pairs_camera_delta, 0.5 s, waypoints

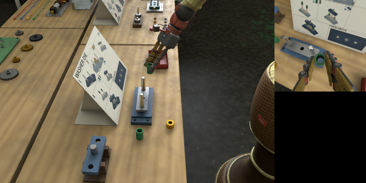R 65 -119 1260, -48 78 40, -33 -59 74, 28. Camera 874, -3 -77 -64

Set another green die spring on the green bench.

position x=+37 y=+36 z=+94 rotation rx=+0.2 ry=+3.1 rz=+2.7 grip=-11
